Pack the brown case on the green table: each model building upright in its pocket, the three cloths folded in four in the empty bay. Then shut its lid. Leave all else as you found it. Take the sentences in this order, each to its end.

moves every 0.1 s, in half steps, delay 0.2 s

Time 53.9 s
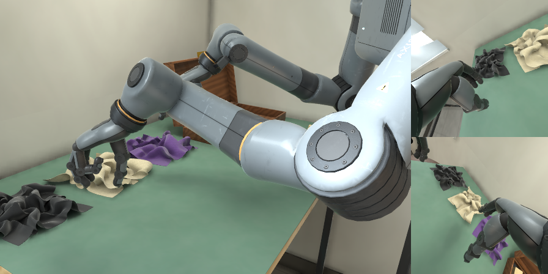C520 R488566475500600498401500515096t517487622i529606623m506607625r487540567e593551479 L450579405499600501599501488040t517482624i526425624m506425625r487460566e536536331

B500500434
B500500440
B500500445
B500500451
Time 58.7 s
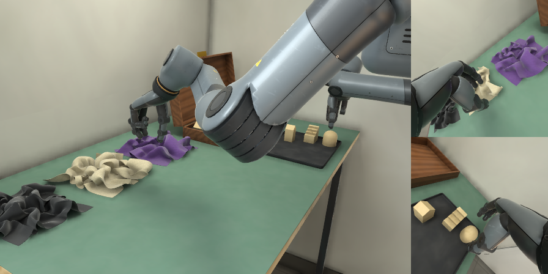C520 R610588541500600500534500594070t517504623i528590625m506590625r487541567e661539449 L463579466500600502586501449040t517482624i526425624m506425625r487460566e512537366

R504532506
R503532504
R502532501
R500532500
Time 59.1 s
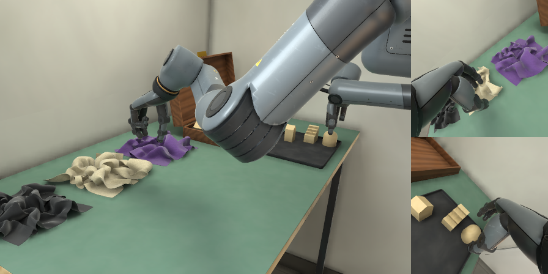C520 R611594542500600500534500594070t517504623i528590625m506590625r487541567e660540450 L463579466500600502586501449040t517482624i526425624m506425625r487460566e511537366

R500528500
R500520500e500500504
R500510500
hold
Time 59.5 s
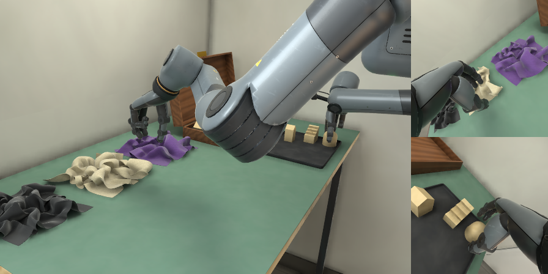C520 R611601542500600500534500594070t517504623i528590625m506590625r487541567e659540449 L463579466500600502586501449040t517482624i526425624m506425625r487460566e512537366

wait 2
Rt500506500i500495500m500494500
Rt500512500i499489500m500489500
Rt500513500i499489500m500488500
Rt500512500i499489500m500488500
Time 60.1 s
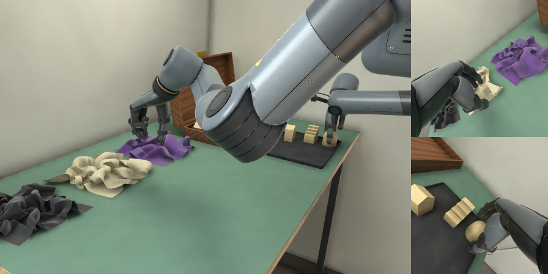C520 R611601542500600500534500594068t517505623i527589625m506589625r487541567e659540450 L463579466500600502586501449040t517482624i526425624m506425625r487460566e512537366

Rt500510500i499488500m500488500
Rt500509500i499489500m500496500
Rt500502500i500500499m500498499r500500499
Rt501509498i500500499m500497498r500500497
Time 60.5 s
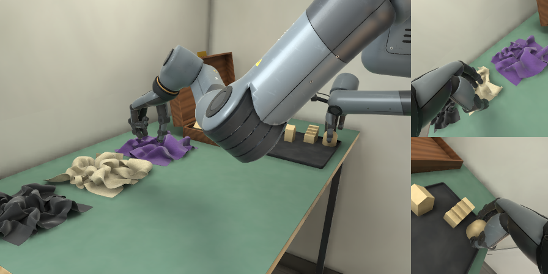C520 R611601542500600500534500594042t517517624i526575625m506576625r487541567e659540450 L463579466500600502586501449040t517482624i526425624m506425625r487460566e512537366

Rt501510498i500499499m500496498
Ri500497499r500500497
Rt501510498i500496499m500493498r500500497
Rt501511498i500495499r500500497
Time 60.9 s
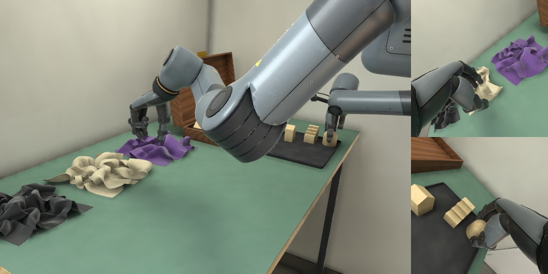C520 R611601542500600500534500594041t517518623i526575625m506576625r487541564e659540450 L463579466500600502586501449040t517482624i526425624m506425625r487460566e512537366

Rt501512498m500492498r500500497
Rt501515497i499492499m500490498r500500497
hold
R500494500r500501497
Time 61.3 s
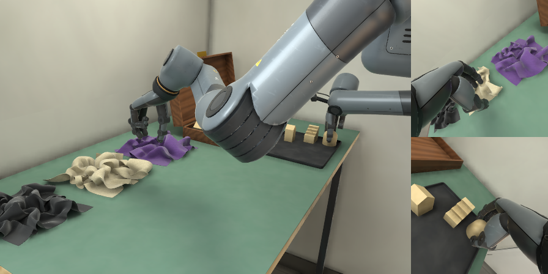C520 R611601542500600500534500594040t517519623i526574624m506576624r487541561e659540450 L463579466500600502586501449040t517482624i526425624m506425625r487460566e512537366

R500484500
R501472498
R500460500r500501499
R500450500
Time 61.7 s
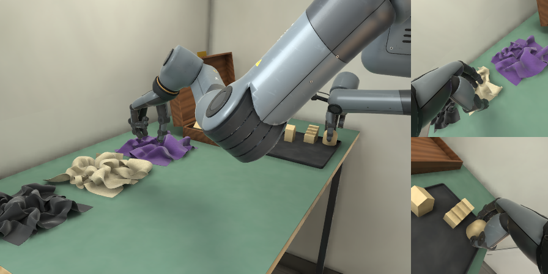C520 R611600542500600500534500594040t517518623i526574624m506575625r487542558e660540450 L463579466500600502586501449040t517482624i526425624m506425625r487460566e512537366

R500440500
R492436503499498497500t500510499i500496500m500493499e507496514
R481438509500494500500e503498526
R462454515500486500500e496504536
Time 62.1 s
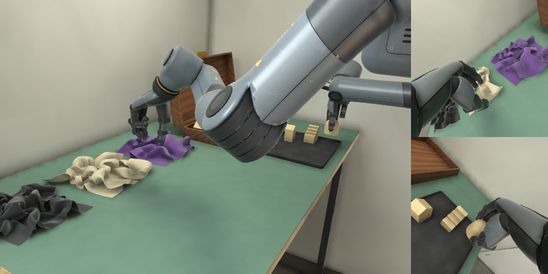C520 R611589542500600500534500594040t517518623i526573624m506575625r486542557e661539450 L463579466500600502586501449040t517482624i526425624m506425625r487460566e512537366

R442476524500476500500m500493498e490510550
R426490530500470500500e484512559 L500500500
R424496530498470499500e478510560
R424494530500470500500t501512498e476508560
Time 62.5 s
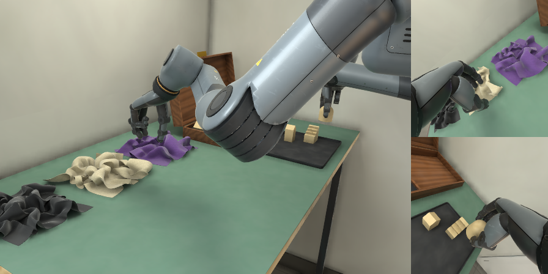C520 R603579546500600500524500597040t517518624i526574625m506575625r486542557e660540457 L463579466500600502586501449040t517482624i526425624m506425625r487460566e512537366

R426494530500470500500t501514498i500495499m500492498
R426494530500470500500t501516498i500494499
R426492531502470501500t501516497m500491498
R426494531502470501500
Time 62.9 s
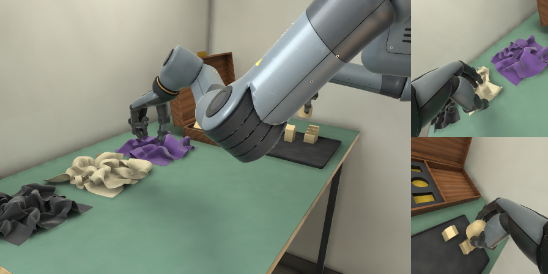C520 R586579552501600500501500600040t517518624i526573625m506575625r486542557e655542471 L463579466500600502586501449040t517482624i526425624m506425625r487460566e512537366

R426498530499470502500m500491497
R426500530499470502500e469492556
R426504531500470500500
R426506531502470501500
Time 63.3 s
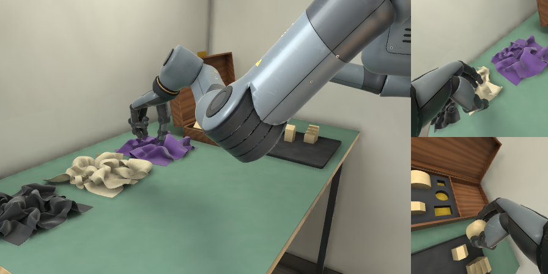C520 R570578559501600500478500597040t517518624i526573625m506575625r486542557e647542483 L463579466500600502586501449040t517482624i526425624m506425625r487460566e512537366

R426506531501470503500
R426506530499470502500
R426506531499470502500
R428506530502470501500
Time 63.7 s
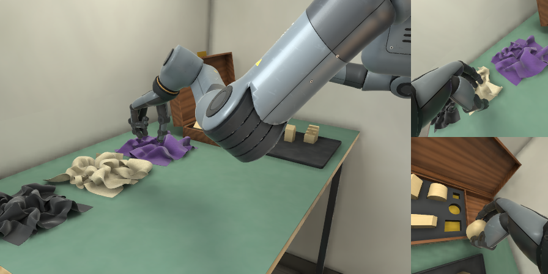C520 R553579566501600500456500590040t517518624i526573625m506575625r486542557e639540494 L463579466500600502586501449040t517482624i526425624m506425625r487460566e512537366

R428506530502470501500
R436512527499472502500
R450522521499478502500
R472532513502488501500 L502500501
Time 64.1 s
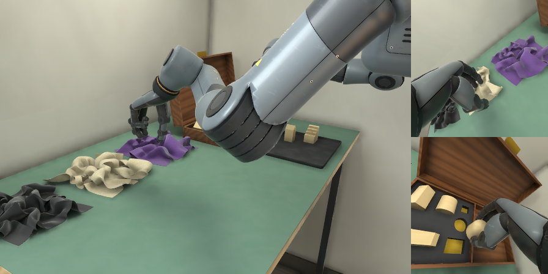C520 R537581572501600500436500577039t517518624i526573625m506575625r486542557e627537504 L463579466500600502586501449040t517482624i526425624m506425625r487460566e512537366

R489540506502496501500
R498538499
R501532498t500511498i500496499m500493498
R503522499
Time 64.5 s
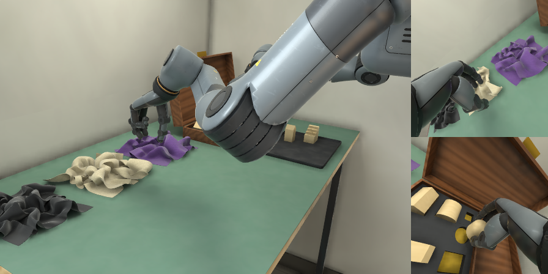C520 R529587576501600500428500570039t517518624i526573625m506575625r486542557e620536507 L463579466500600502586501449040t517482624i526425624m506425625r487460566e512537366

hold
R498502499 L498500499
hold
hold
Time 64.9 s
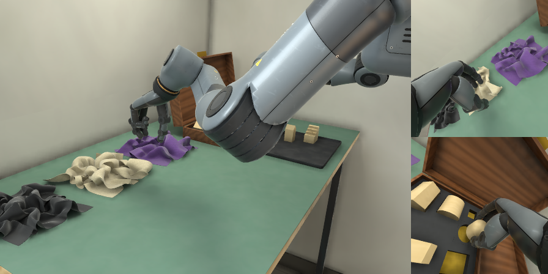C520 R529592575500600500428500570040t516518623i526573624m506575625r486542557e619536506 L463579466500600502586501449040t517482624i526425624m506425625r487460566e512537366

hold
R502502496
R501504494
R497506492
R497506492
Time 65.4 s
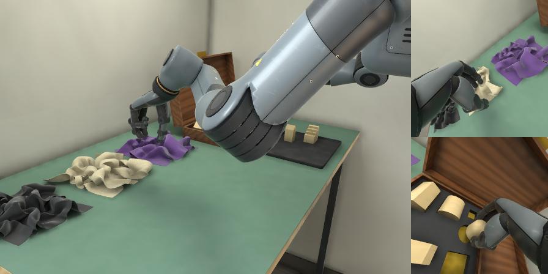C520 R529592575500600500428500570040t516518623i526573624m506575625r486542557e619537506 L463579466500600502586501449040t517482624i526425624m506425625r487460566e512537366

R498508490
R498508490
R498506490
R499504493
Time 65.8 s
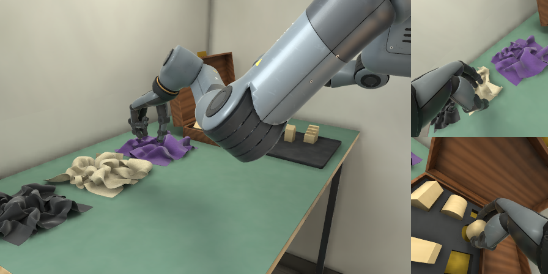C520 R529594573500600500428500570040t516518623i526573624m506575625r486542557e619537505 L463579466500600502586501449040t517482624i526425624m506425625r487460566e512537366

Rt502511498
hold
R500500500
hold
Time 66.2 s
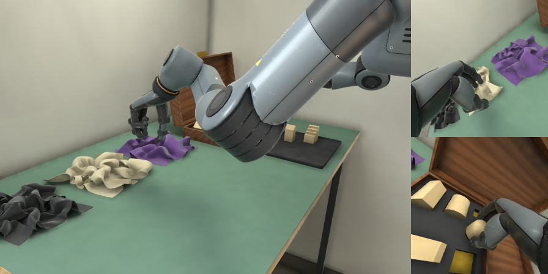C520 R528595572500600500428500570040t517518623i526573624m506575625r486542557e619538504 L463579466500600502586501449040t517482624i526425624m506425625r487460566e512537366

hold
R500502500
R499504502
R499506502
R500506500
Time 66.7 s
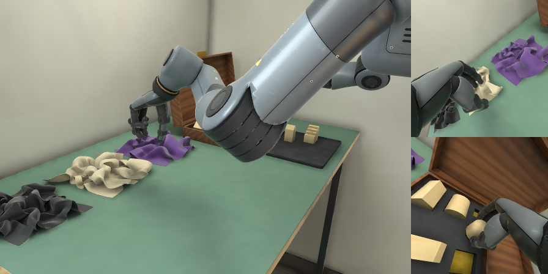C520 R528595572500600500428500570040t518518623i526573624m506575624r486542557e619538504 L463579466500600502586501449040t517482624i526425624m506425625r487460566e512537366

R500506500
R500506500
R500506500
R501506498
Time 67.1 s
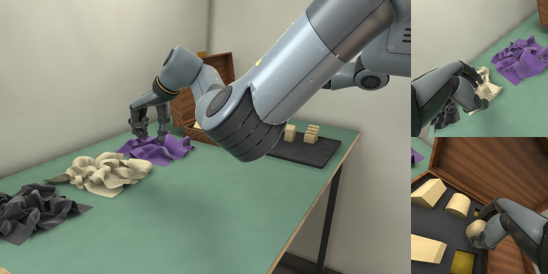C520 R528597572500600500428500570040t518518623i526573624m506575624r486542557e618538504 L463579466500600502586501449040t517482624i526425624m506425625r487460566e512537366

R501506498t500511499
R500508500
R500506500
R500506500
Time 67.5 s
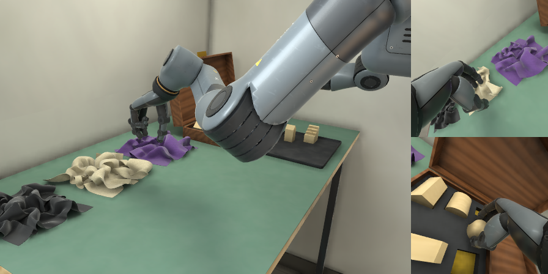C520 R528598572500600500428500570040t518518623i526573624m506575624r486542557e618538503 L463579466500600502586501449040t517482624i526425624m506425625r487460566e512537366

R500506500
R500506500
R500506500
R502506501
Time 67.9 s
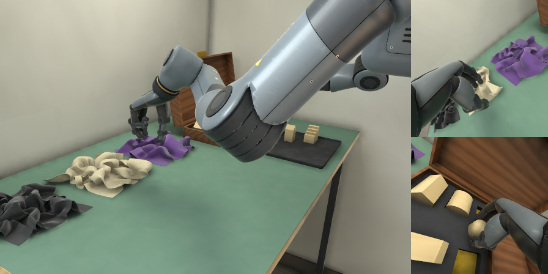C520 R528600572500600500428500570040t517518624i526573624m506575624r486542557e617539503 L463579466500600502586501449040t517482624i526425624m506425625r487460566e512537366

hold
Rt500512498
Rt500514497m500492498 L500500500
Rt500516497i500495499
Rt500512498m500493498 L502500501
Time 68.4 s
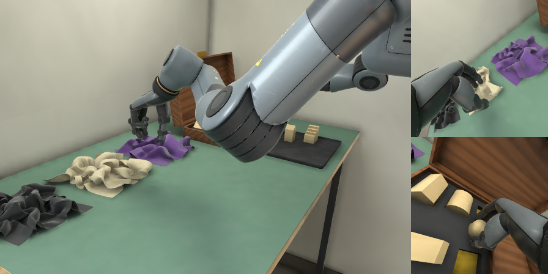C520 R528601572500600500428500570040t517518624i526573624m506575624r486542557e617539503 L463579466500600502586501449040t517482624i526425624m506425625r487460566e512537366

Rt500504500i500499500m500498500
R502502501t500499500i500501500m500501500
R502500501t500498500i500501500m500501500
Rt500498500i500502500m500502500
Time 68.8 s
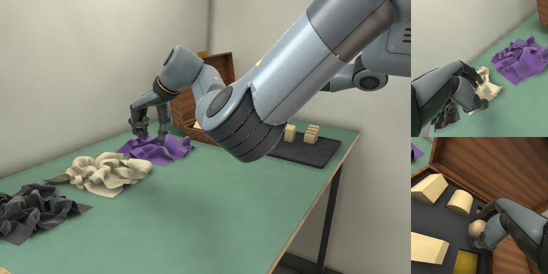C520 R528601572500600500428500570040t517518623i526573624m506575625r486542557e617539503 L463579466500600502586501449040t517482624i526425624m506425625r487460566e512537366

Rt500498500i500503500m500502500
Rt500495500i501507500m500506500r500499502
Rt500492500i501509500m500509500r500499505
R498500499t500495500i501506500m500509500r500499505 L498500499
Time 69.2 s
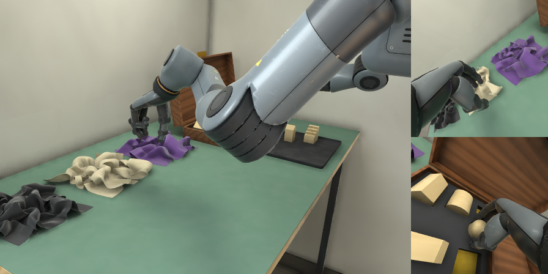C520 R528601572500600500428500570045t517515624i526576624m506577625r486542557e617539503 L464579466500600502586501449040t517482624i526425624m506425625r487460566e512537366

Rm500507500r500499506
Rr500499505
R500496500r500499504
R501486498
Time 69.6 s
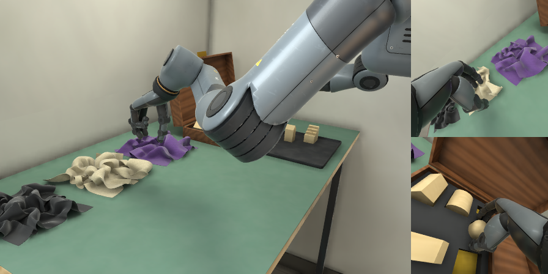C520 R528601572500600500428500570059t517509624i527583624m506586624r487541562e617539503 L463579466500600502586501449040t517482624i526425624m506425625r487460566e512537366

R500470500m500498500r500500501
R500450500m500497500
R502436496500498500500m500497500
R516440490498496499500m500498500e533486514
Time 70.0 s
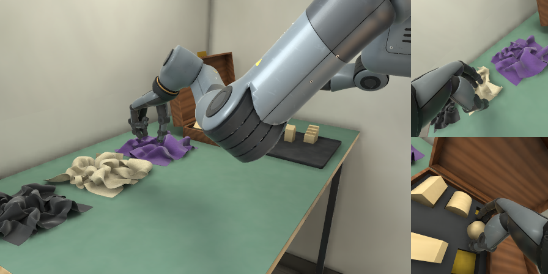C520 R528597572500600500428500570060t517509624i527583624m506588625r487540566e618538504 L463579466500600502586501449040t517482624i526425624m506425625r487460566e512537366

R534452483497494496500
R557470474497490496500 L502498501
R573488466495486496500
R580494462494484495500
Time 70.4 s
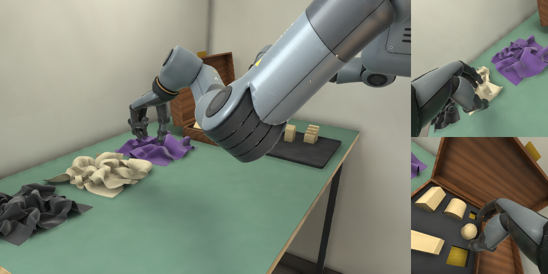C520 R532585570501600500427501568059t517509624i527584624m506585625r487540566e625536506 L463579466500600502586501449040t517482624i526425624m506425625r487460566e512536366

R580494462494484495500
R578496461495484496500
R576498461495484496500
R576502461495488496500
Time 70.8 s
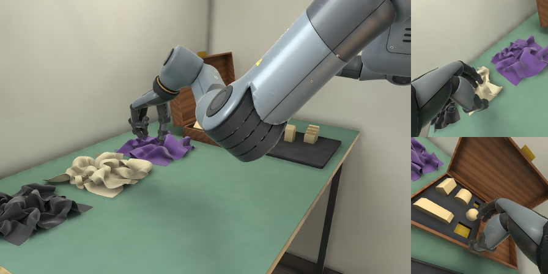C520 R549582563504600497420505560059t517509624i527584624m506585625r487540566e642533503 L463579466500600502586501449040t517482624i526425624m506425625r487460566e512536366

R576508461497492496500
R572514461
R561516465
R546516473498500499500
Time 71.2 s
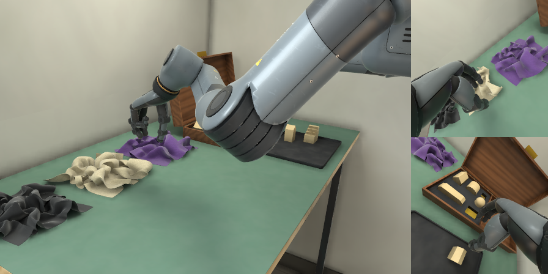C520 R565583554507600496415508552059t517509624i527584624m506585625r487540566e658528496 L463579466500600502586501449040t517482624i526425624m506425625r487460566e512536366

R532512484
R515506492
hold
R500500500
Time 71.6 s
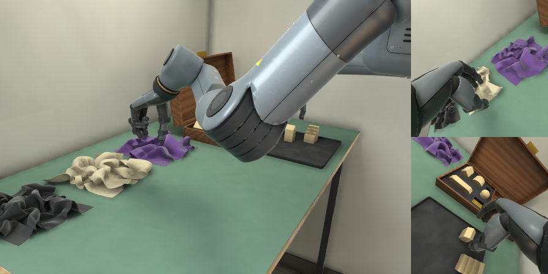C520 R576585548507600496415508552059t517509624i527584624m506585625r487540566e666526488 L463579466500600502586501449040t517482624i526425624m506425625r487460566e512536366

hold
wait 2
R500508500t500505500i500495500m500495500
R500518500
R498526499t500501500i500499500m500499500
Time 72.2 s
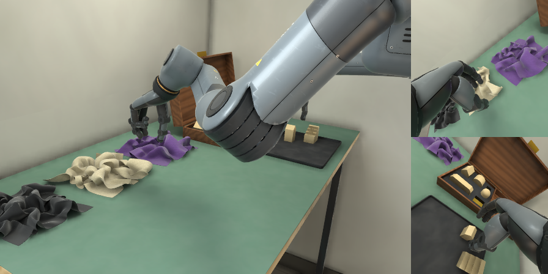C520 R577586548507600496415509552059t517509624i527584624m506585625r487540566e667526488 L463579466500600502586501449040t517482624i526425624m506425625r487460566e512537366

R498530499t500505500i500498500m500498500
R498532499t500501500i500499500
R498532499t500504500i500498500
R497528501t500499500i500500501
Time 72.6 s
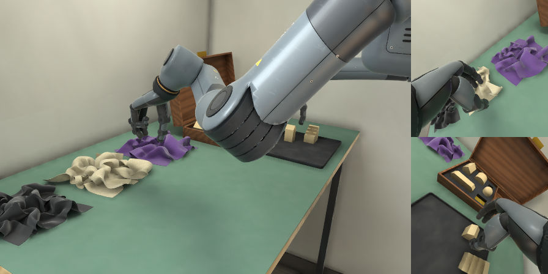C520 R576591548507600496415509552051t517513624i527580624m506581625r487540566e666527488 L463579466500600502586501449040t517482624i526425624m506425625r487460566e512537366

R497522501t500499500
R498512499t500499500
hold
Ri500500499
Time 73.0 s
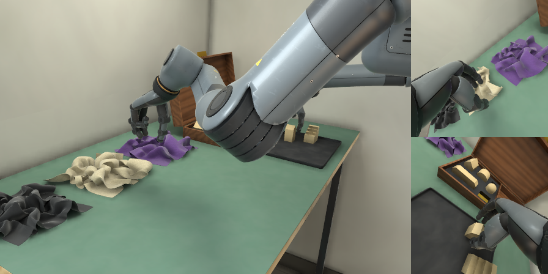C520 R576597548507600496415509552048t517515624i526579625m506579625r487540566e664530487 L463579466500600502586501449040t517482624i526425624m506425625r487460566e512537366

hold
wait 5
R502500501t500506500i499495500m500494500
Rt500511500i499489500m500489500
Rt500512500i499489500m500488500
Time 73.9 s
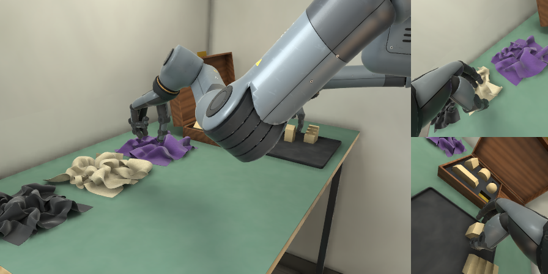C520 R576598548507600496415509552048t517514624i526579624m506579625r487540566e663530487 L463579466500600502586501449040t517482624i526425624m506425625r487460566e512537366

Rt500511500i499489500m500488500
Rt500510500i499490500m500495500
Rt501502499i500500499m500499499
Rt501507498i500500499m500498498r500500498
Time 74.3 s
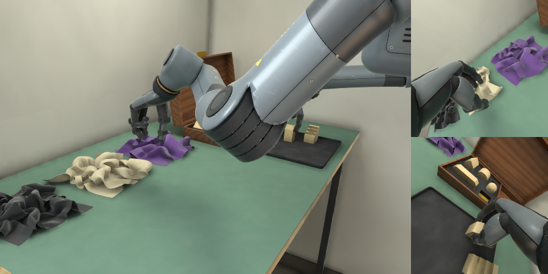C520 R576597548507600496415509552027t516524624i525568625m506567625r487540566e664530487 L463579466500600502586501449040t517482624i526425624m506425625r487460566e512537366

Rt502511496i500497498m500495497r500500497
Rt501511497m500495498
Rt501511497i499493499m500493498r500500497
Rr500500497
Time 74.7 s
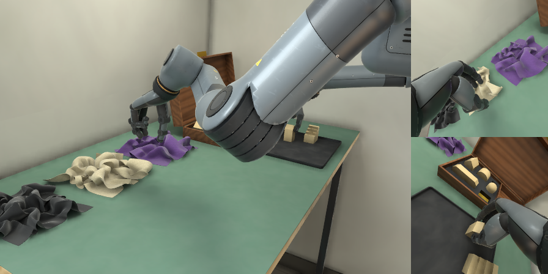C520 R576598548507600496415509552026t517526623i525568624m506568624r487540564e664530487 L463579466500600502586501449040t517482624i526425624m506425625r487460566e512537366

hold
Rr500500497
R500494500
R501484498
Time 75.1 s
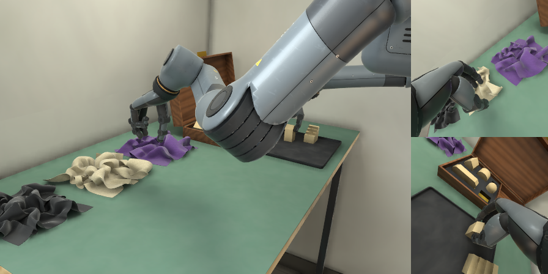C520 R576598548507600496415509552026t517525623i525568625m506567625r487540561e664530487 L463579466500600502586501449040t517482624i526425624m506425625r487460566e512537366

R499472497r500501498
R498460499
R498448499
R500436500t500512498r500501499
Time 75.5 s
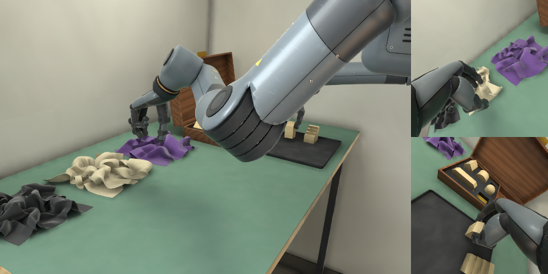C520 R576593548507600496415509552026t517525623i525568625m506567625r487541558e665529487 L463579466500600502586501449040t517482624i526425624m506425625r487460566e512537366

R494436504
R481442511
R461460522
R440482534
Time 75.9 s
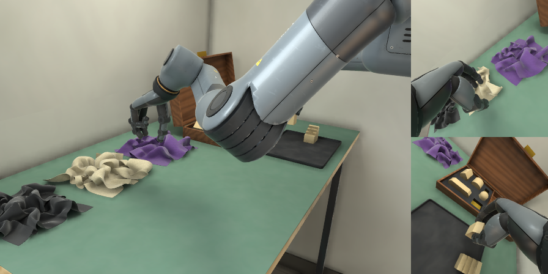C520 R575580549507600496415508552026t516525624i525567625m506567625r487542557e667525489 L463579466500600502586501449040t517482624i526425624m506425625r487460566e512537366

R430496540
R427500543
R427500543
R430498540
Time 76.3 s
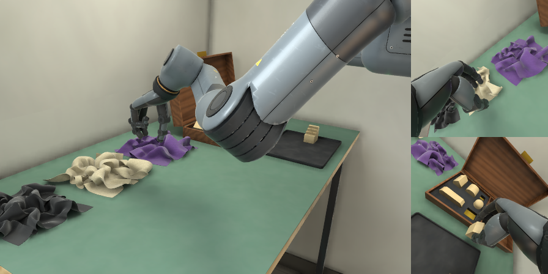C520 R562577556508600495415509552026t516525624i525567625m506567625r487542557e658526499 L463579466500600502586501449040t517482624i526425624m506425625r487460566e512537366

R432498541
R429500542
R428500541
R428500541502502501500
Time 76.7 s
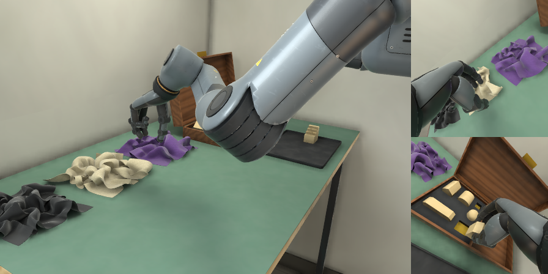C520 R546577565508600495415509551026t516525624i525567625m506567625r487542557e642528508 L463579466500600502586501449040t517482624i526425624m506425625r487460566e512537366

R428500541
R428498539
R428498539
R428500541
